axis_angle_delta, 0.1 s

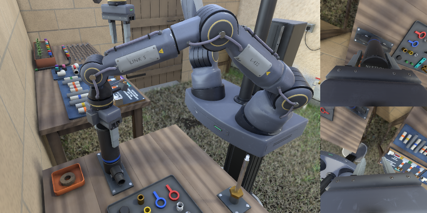R 446 -236 381, 0 0 -100, 54 -84 0, 48. L 598 -7 147, 0 -1 -100, -33 95 -1, 68. Base. Camera 694 496 556, -42 -74 -52, -87 49 0

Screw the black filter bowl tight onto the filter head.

right position: 0.0 0.0 0.0; rotation: -1.00 0.03 0.02 0.1; gripper: 4.9
left position: 0.0 0.1 0.0; rotation: 0.00 0.00 1.00 27.5
base: 0.0 0.0 0.0
